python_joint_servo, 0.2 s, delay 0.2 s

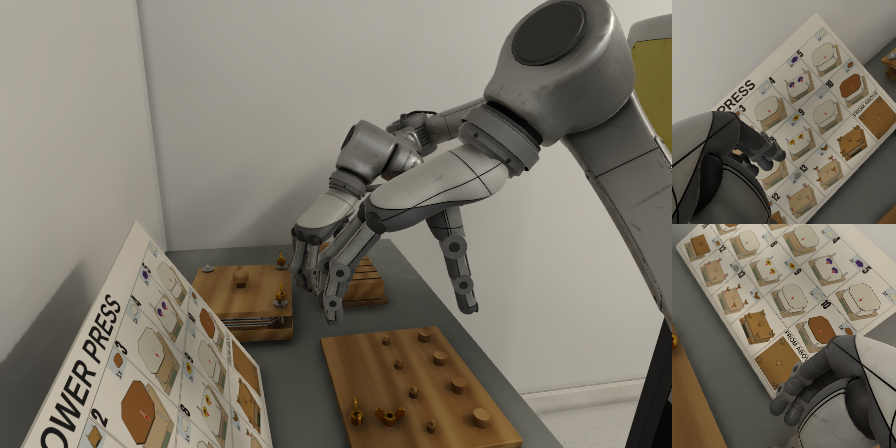R joints 52 48 -65 122 40 -64 45, 585 -69 130, 0 -1 -100, 76 65 0, 27, tips 15 29 135, 25 72 136, 7 72 135, -11 43 71. L joints 35 43 -26 144 37 -115 62, 520 218 257, 0 0 -100, -100 0 0, 104, tips 9 10 133, 25 -112 135, 6 -113 135, -11 -113 131. Torso joints 738. Base. Camera 599 571 454, -5 -94 -33, -100 5 2
right.servo_j([0.902, 0.833, -1.135, 2.128, 0.705, -1.124, 0.785])
right.gripper.move(0.027)
right.move_thumb(0.015, 0.029, 0.135)
right.move_index(0.025, 0.072, 0.136)
right.move_middle(0.007, 0.072, 0.135)
right.move_ring(-0.011, 0.043, 0.071)
left.servo_j([0.605, 0.755, -0.452, 2.520, 0.651, -2.015, 1.083])
left.gripper.move(0.104)
left.move_thumb(0.009, 0.010, 0.133)
left.move_index(0.025, -0.112, 0.135)
left.move_middle(0.006, -0.113, 0.135)
left.move_ring(-0.011, -0.113, 0.131)
torso.move(0.738)
base.move(0.000, 0.000, 0.000)

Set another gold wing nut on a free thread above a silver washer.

right.servo_j([0.954, 0.667, -1.226, 2.093, 0.735, -1.078, 0.631])
right.gripper.move(0.028)
left.servo_j([0.604, 0.755, -0.451, 2.520, 0.652, -2.015, 1.083])
